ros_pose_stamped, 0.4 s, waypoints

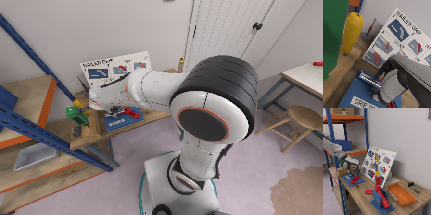R 502 294 40, 1 -1 -100, 100 2 1, 25, tips 21 33 176, 21 97 179, 9 62 102, -14 58 92, -30 55 83. Base. Camera 13 135 615, 59 -18 -78, -29 -96 0
pose: {position: {x: 0.5021, y: 0.2937, z: 0.0401}, orientation: {x: 0.699, y: 0.716, z: 0.000, w: 0.005}}
gripper: {position: 0.0248}
thumb: {thumb_x: 0.0213, thumb_y: 0.0335, thumb_z: 0.1762}
index: {index_x: 0.0215, index_y: 0.0972, index_z: 0.1785}
middle: {middle_x: 0.0090, middle_y: 0.0619, middle_z: 0.1018}
ring: {ring_x: -0.0139, ring_y: 0.0581, ring_z: 0.0920}
little: {little_x: -0.0304, little_y: 0.0555, little_z: 0.0831}
base: {forward: 0.0000, left: 0.0000, turn_left: 0.000}

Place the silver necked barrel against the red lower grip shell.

pose: {position: {x: 0.5024, y: 0.2939, z: 0.0613}, orientation: {x: 0.698, y: 0.716, z: 0.000, w: 0.006}}
gripper: {position: 0.0217}
thumb: {thumb_x: 0.0213, thumb_y: 0.0362, thumb_z: 0.1769}
index: {index_x: 0.0214, index_y: 0.0951, index_z: 0.1780}
middle: {middle_x: 0.0090, middle_y: 0.0619, middle_z: 0.1048}
ring: {ring_x: -0.0139, ring_y: 0.0577, ring_z: 0.0931}
little: {little_x: -0.0301, little_y: 0.0559, little_z: 0.0840}
base: {forward: -0.0001, left: 0.0001, turn_left: 0.000}
